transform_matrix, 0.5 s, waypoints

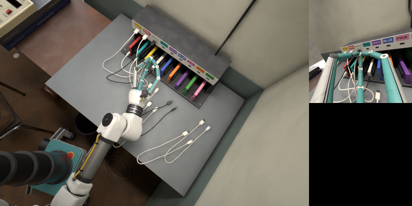R 569 -368 159, 100 7 0, 5 -69 -73, 5, tips 0 -10 199, 7 4 198, -8 5 199. Base. Camera 180 -464 841, 32 3 -95, 33 -94 8
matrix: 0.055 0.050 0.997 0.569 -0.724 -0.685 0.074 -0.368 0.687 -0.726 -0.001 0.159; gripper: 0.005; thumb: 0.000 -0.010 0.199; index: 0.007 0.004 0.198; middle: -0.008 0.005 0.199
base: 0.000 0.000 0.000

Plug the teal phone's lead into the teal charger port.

matrix: -0.039 -0.023 0.999 0.627 -0.842 -0.538 -0.045 -0.388 0.538 -0.843 0.002 0.148; gripper: 0.000; thumb: 0.000 -0.005 0.198; index: 0.001 0.001 0.197; middle: -0.001 0.001 0.197
